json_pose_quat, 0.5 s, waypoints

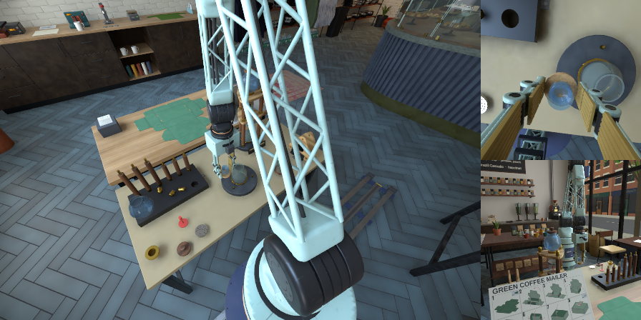R 519 -106 894, 0 1 -100, -1 -100 -1, 54. Base. Camera 42 162 1581, 53 -40 -75, -60 -80 0
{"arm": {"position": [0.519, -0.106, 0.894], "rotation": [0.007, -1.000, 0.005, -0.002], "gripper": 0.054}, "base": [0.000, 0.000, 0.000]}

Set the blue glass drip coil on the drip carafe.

{"arm": {"position": [0.524, -0.192, 0.901], "rotation": [-0.001, -1.000, 0.001, -0.001], "gripper": 0.045}}
